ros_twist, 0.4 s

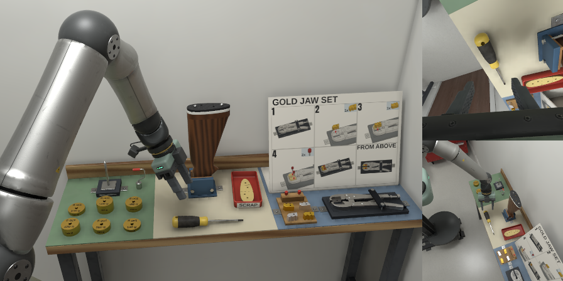R 483 -297 130, -12 -40 -91, 96 -29 1, 60. Camera -435 -286 821, 86 -8 -51, -10 -100 -1

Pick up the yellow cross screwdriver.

twist: {linear: {x: -0.020, y: 0.044, z: -0.147}, angular: {x: -0.21, y: 0.06, z: 0.58}}
gripper: {position: 0.060}
